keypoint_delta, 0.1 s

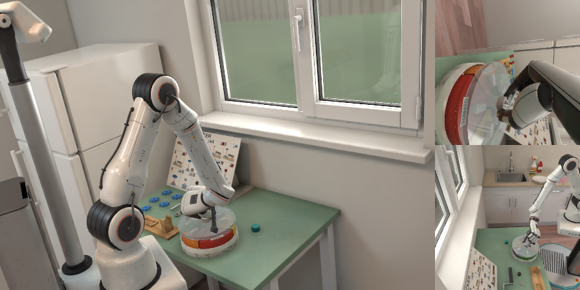R -176 842 1457, 19 73 66, -95 -4 31, 16, tips 22 39 176, 22 89 178, 9 64 89, -15 61 80, -32 60 72. Base. Camera 957, -5 36 93, 99 15 0

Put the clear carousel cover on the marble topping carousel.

R500503500486499505514500496t501517496i502483495m500500500r500500500l501500500 B500500500
